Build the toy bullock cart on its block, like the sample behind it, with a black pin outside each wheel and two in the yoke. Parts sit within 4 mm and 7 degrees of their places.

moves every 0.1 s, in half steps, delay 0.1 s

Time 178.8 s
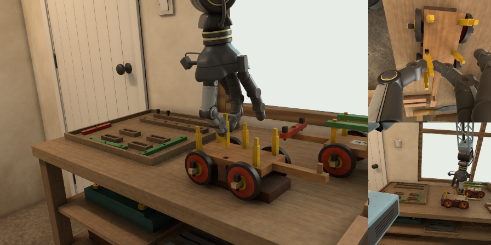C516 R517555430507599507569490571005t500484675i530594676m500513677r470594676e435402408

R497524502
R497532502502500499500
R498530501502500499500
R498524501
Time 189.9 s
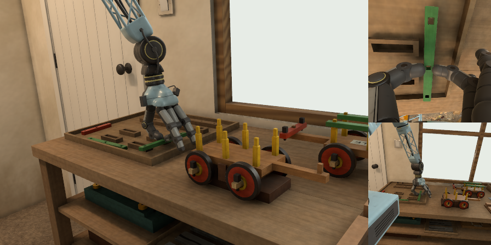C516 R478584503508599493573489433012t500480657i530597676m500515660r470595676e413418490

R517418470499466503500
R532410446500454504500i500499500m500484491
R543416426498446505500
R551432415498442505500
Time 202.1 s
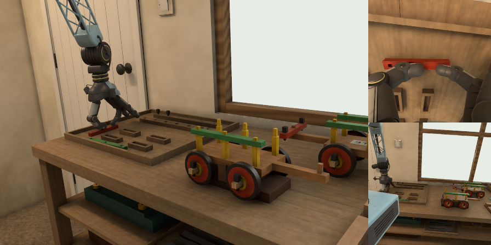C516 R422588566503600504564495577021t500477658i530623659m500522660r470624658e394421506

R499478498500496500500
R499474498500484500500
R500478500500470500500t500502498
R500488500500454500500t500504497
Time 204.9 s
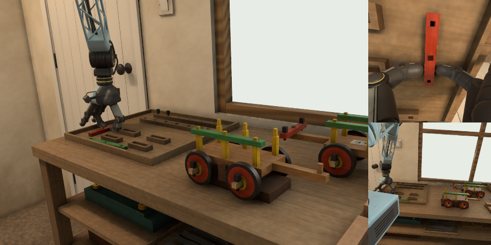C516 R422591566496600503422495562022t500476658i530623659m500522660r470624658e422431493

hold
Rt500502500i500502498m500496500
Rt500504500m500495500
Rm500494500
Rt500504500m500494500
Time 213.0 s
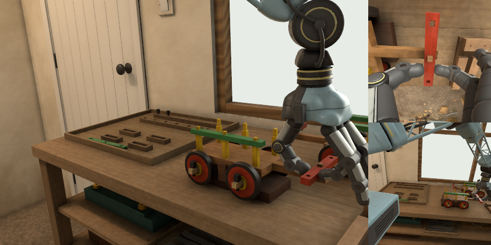C516 R554574397503600499571497430017t500478657i530595676m500518660r470595676e459439416

Rt500496500m500503500
hold
Ri500502499r500502499
Rt500500501i500514493m500502500r500515492
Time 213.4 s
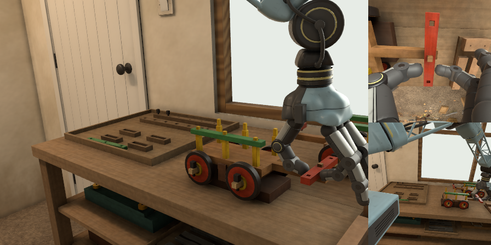C516 R554574397503600499571497430022t500475657i530595676m500520660r470595676e459439416

Ri500520489r500517491
Rr500516490
Ri500515489m500501500r500515489
Ri500511491r500513490
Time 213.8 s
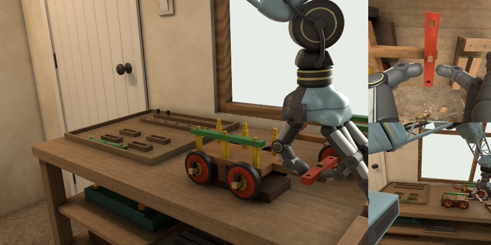C516 R554574397503600499571497430024t500475658i530614666m500522660r470612666e459439416

Ri500509493
R500492500r500505496
R500478500
R500462500
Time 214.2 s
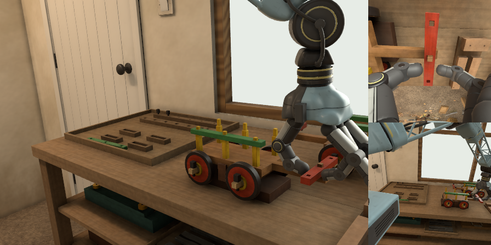C516 R555573397503600499571497430024t500475658i530625657m500522660r470624658e459439416

R500454500
R494446506t500501500m500499500
R484440516
R463436537
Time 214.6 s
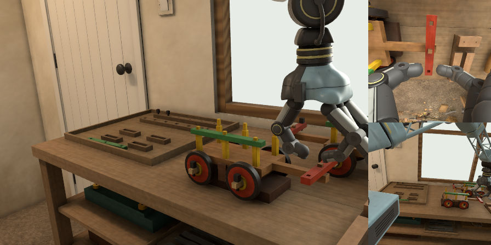C516 R554563398504600499571497430023t500476658i530624657m500522660r470624657e456433417

R438442562
R417454581500498500500
R406468591497498499500
R401480594
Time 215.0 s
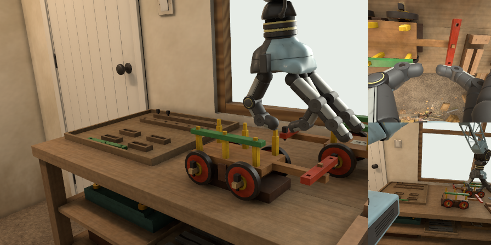C516 R540552411505600499571496430022t500476658i530624657m500522660r470624657e446418424

R400490597498498501500
R400496597
R400500597498498501500
R400504597
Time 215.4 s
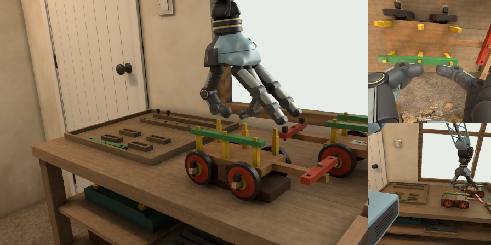C516 R519551431506600498572494431022t500476658i530624657m500522660r470624657e433404436

R399506598498498501500
R400510597
R400512597498496501500
R402514596e450480546
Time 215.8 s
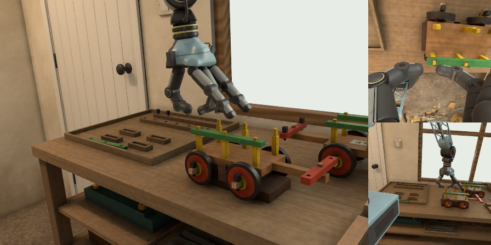C516 R499552451506600496573493432022t500476658i530624657m500522660r470624657e421396448

R401516594
R401518594500498500500
R400520597
R400522597498498501500
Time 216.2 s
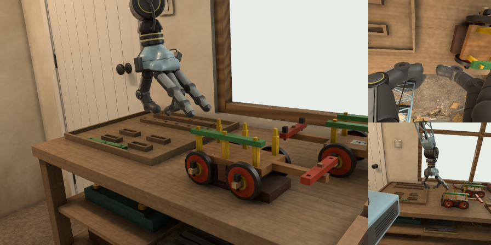C516 R478556471507600496574492433022t500476658i530624657m500522660r470624657e410392459

R403524593498498501500
R403526593
R402528596500498500500
R402530596499498498500
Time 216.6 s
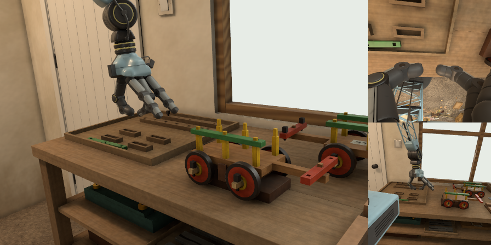C516 R457561491507600495575492434022t500476658i530624657m500522660r470624657e399393472

R403532593
R403536593500498500500
R405540589498498501500
R411542586
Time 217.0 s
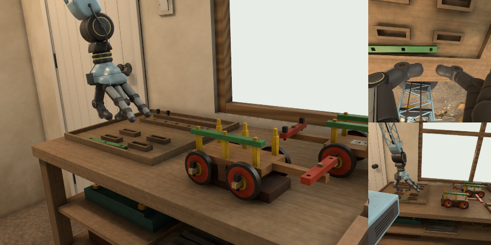C516 R437568510508600494575490435022t500476658i530624657m500522660r470624657e386397487

R417544578500498500500
R433544565
R448544550
R464542534500498500500
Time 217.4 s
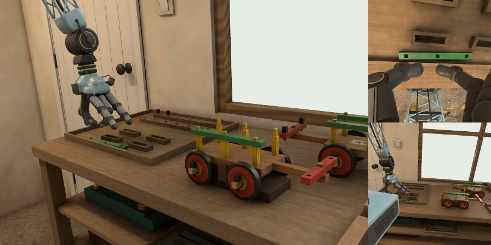C516 R421577525508599493576489436022t500476658i530624657m500522660r470624657e375404500

R483536519
R494526506
hold
hold
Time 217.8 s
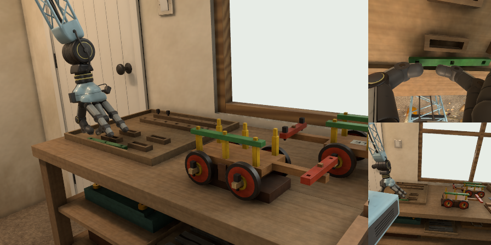C516 R417584529508599493576489436022t500476658i530624657m500522660r470624657e373410506

hold
hold
R499512498
R499522498
R499526498
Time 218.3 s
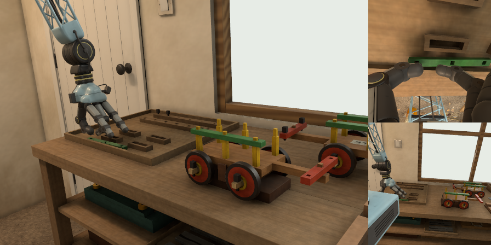C516 R417585529508599493576489436022t500476658i530624657m500522660r470624657e373411507

R500522500
R498512501
R497508502
R496508505
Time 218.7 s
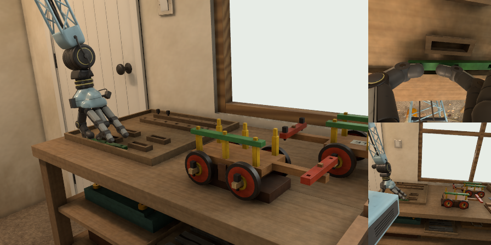C516 R417588529508599493576490436021t500478656i530624657m500522660r470624657e375413508

R493506508t500497503
R489506513t500496504
R485506518t500495505
R480506522t500494505
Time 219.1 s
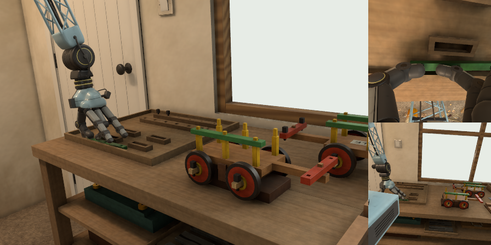C516 R416589530508600494576490436018t500480655i530624657m500522660r470624657e374414509

R479506523t500493506
R478506522t500492506
R478506522t500491506
R479506523t500490506
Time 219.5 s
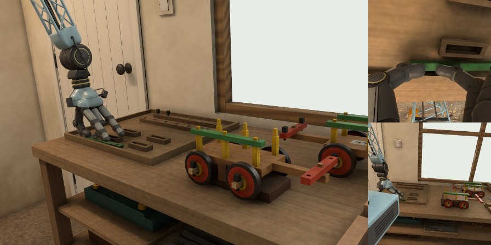C516 R412588535508600494576490436018t500480656i530624657m500522660r470624657e370414510

R480508525499498498500t500490506
R481508527499484498500t500490506
R482508529499470498500t500490506
R484510529499462498500t500490506
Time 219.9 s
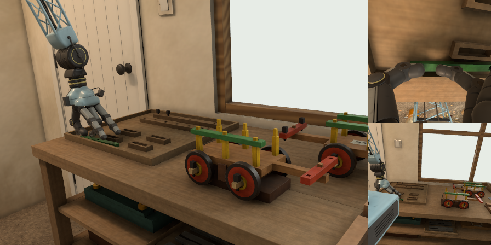C516 R409588539508600494579490439020t500478657i530624657m500522660r470624657e367415512

R484510529499462498500t500490506
R487510530499462498500
R489510534499462498500e506510506
R493510533499464498500t500491506e507512508
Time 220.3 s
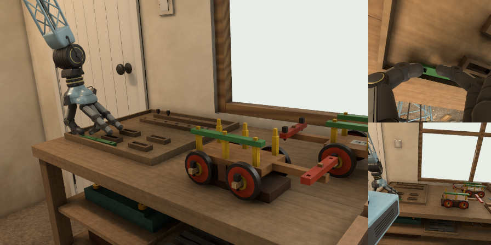C516 R406588545509600497592490462022t500476658i530624657m500522660r470624657e366415512

R497510531499468498500
R498510529499470498500
R499502523500474500500t500504498
R502500520500478500500t500506496
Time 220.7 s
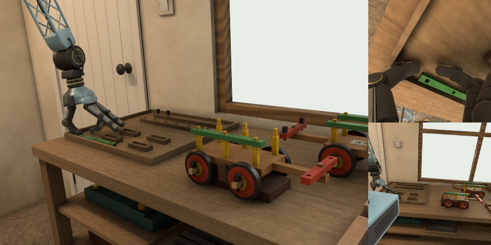C516 R405589552510599498598490486029t500469662i530624657m500522660r470624657e368416513

R505500518502480499500t500507496
R505500518502482499500
R509498516500482500500
R509498516500482500500t500501499
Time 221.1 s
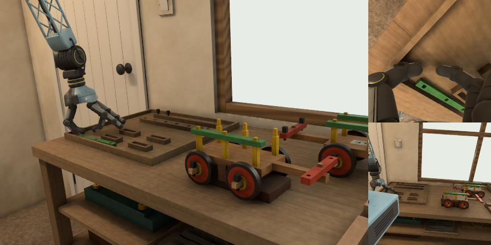C516 R405589556511599500599489501023t500475659i530624657m500522660r470624657e370417513

R507500517500482500500
R506500515500482500500
R509500511500482500500
R509500511500482500500
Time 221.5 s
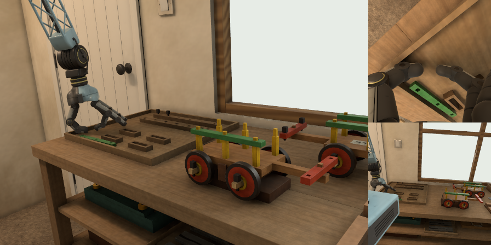C516 R407589559511599501598489514022t500476658i530624657m500522660r470624657e373418513

R507500512501484502500
R508500514501484502500
R509500511502484499500
R509500511502488499500
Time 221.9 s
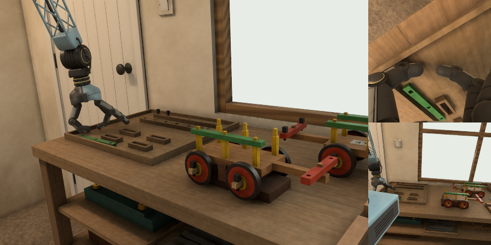C516 R409589562510599503596490526022t500476658i530624657m500522660r470624657e376419512

R506500510500492500500
R510500510
R510500510
R509500509
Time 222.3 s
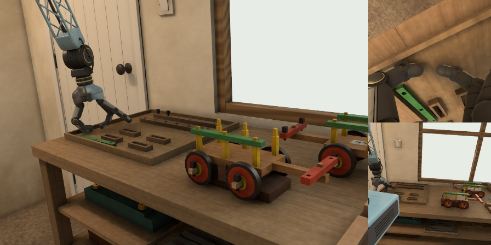C516 R410589564510599503594489533022t500476658i530624657m500522660r470624657e378420512

R509500509
R509498509
R507498508
R505500504
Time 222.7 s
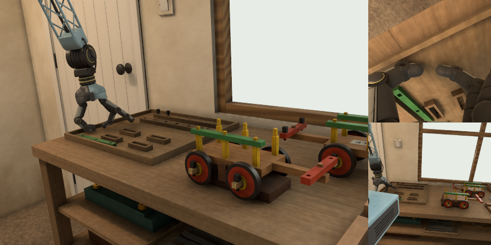C516 R412589566510599503594490532022t500476658i530624657m500522660r470624657e379421512

R503498501
R500484500
R498468497
R497466481500498500500
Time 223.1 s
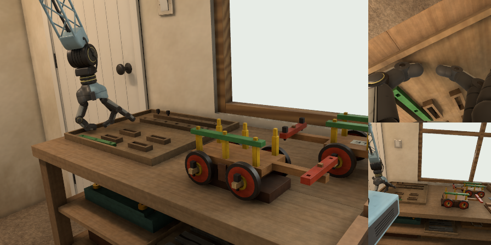C516 R413588567510599503594490532022t500476658i530624657m500522660r470624657e379420512

R498476464
R499488448500498500500
R497498442500496500500
R496508452
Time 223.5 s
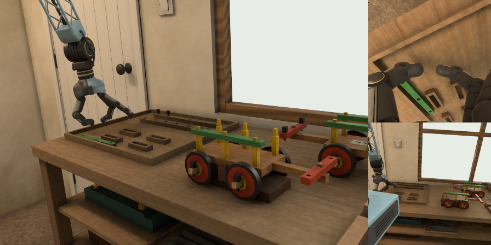C516 R413583560510599504594489534022t500476658i530624657m500522660r470624657e379414507

R497516470
R499514487
hold
hold
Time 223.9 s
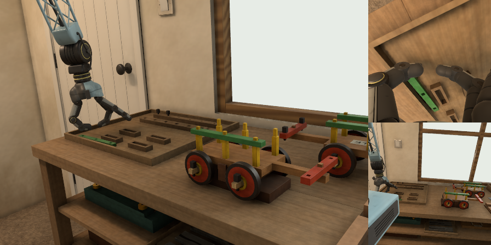C516 R412585554510599504593489535022t500476658i530624657m500522660r470624657e380413506

hold
R498490492500510500500
R496482484501522502500
R493482479499538503500
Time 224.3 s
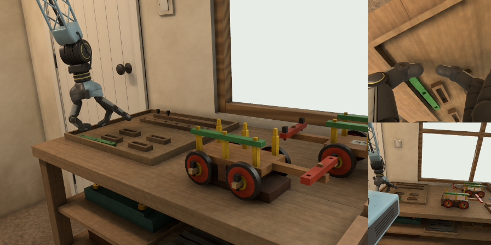C516 R412584552510599504595489530022t500476658i530624657m500522660r470624657e379412506

R495488478499550503500
R493492479499556503500
R492494477498556501500
R494496476500556500500
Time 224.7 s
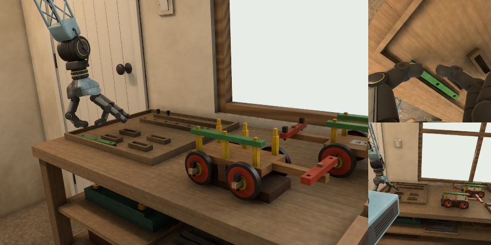C516 R410582548508600500600492495022t500476658i530624657m500522660r470624657e375410505

R494500476500554500500
R492502473500548500500
R493506472497538499500
R493512479497522499500
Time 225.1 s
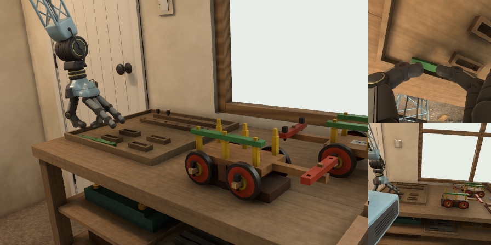C516 R409582542508600497591492459022t500476658i530624657m500522660r470624657e369409507

R496518489
hold
R500504500
hold
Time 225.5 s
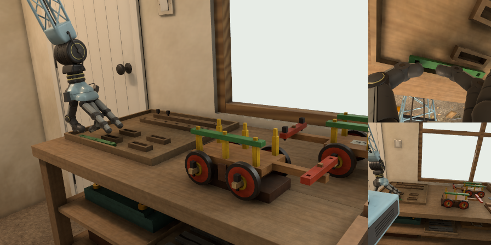C516 R408584540508600496588491453022t500476658i530624657m500522660r470624657e368411508

R500500500
R502502499
R502510499
R501520502
R501524502
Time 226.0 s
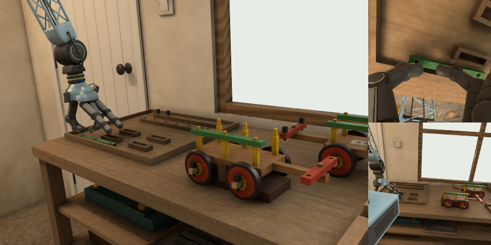C516 R408585540508600496588491454022t500476658i530624657m500522660r470624657e368411509

R500520500
R499510503
R499506507
R499506514t500498502
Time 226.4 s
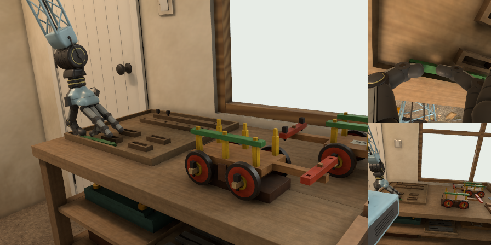C516 R408588541508600496588491454021t500478656i530624657m500522660r470624657e369414511

R497506515500500500500
R498504517t500497503
R499504519t500496504
R497506520
